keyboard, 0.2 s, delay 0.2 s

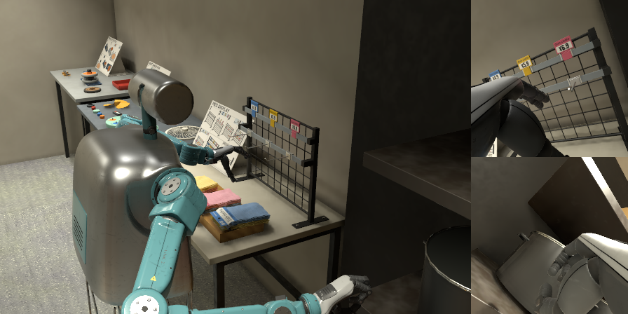R 293 743 961, 78 57 24, 55 -82 17, 6, tips 18 32 107, 18 62 108, 6 43 74. L 14 753 1779, 62 77 15, -46 51 -73, 96, tips 16 12 123, 21 -106 124, 4 -106 125. Base. Camera 1005, 0 37 93, 100 0 0

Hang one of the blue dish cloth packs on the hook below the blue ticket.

R> x1 L> a28 f32 s11 i4 e6 l1 x24 thumb 0 -9 0 index 0 7 0 middle 0 9 0
